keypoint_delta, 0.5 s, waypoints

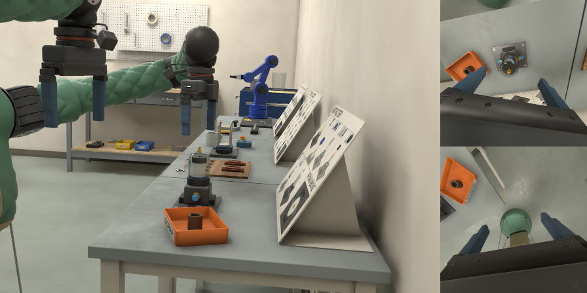R -247 105 824, 0 100 0, -41 0 -91, 110. L -46 166 1188, 0 100 0, 48 0 88, 110. Camera 1166, 1 17 98, 100 -5 0

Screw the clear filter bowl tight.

R500499501 L475478585486500507511500495
